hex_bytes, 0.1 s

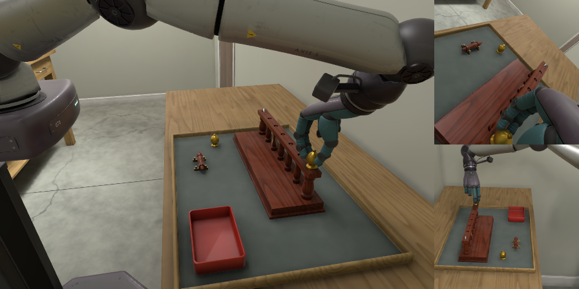R 178 273 447, 0 100 0, -39 0 92, 18, tips 16 32 123, 24 63 124, 6 65 125, -10 42 56, -22 41 51. Base. Camera 1265, -1 48 88, 100 2 0

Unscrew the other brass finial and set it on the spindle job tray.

800800800800803857F4380077382780E83580280084D81A8007E9800800800800800800800
